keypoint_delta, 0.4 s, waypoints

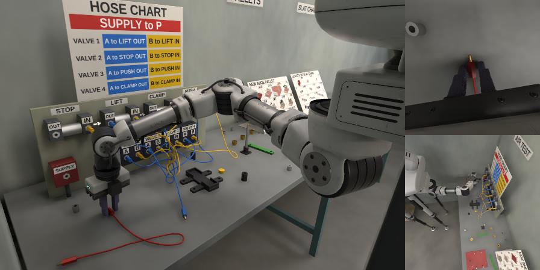R -265 488 632, -7 100 6, 67 1 75, 22. Base. Camera 504, 1 36 93, 100 -2 0

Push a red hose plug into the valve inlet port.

R541513464428468567428468567 B500500500
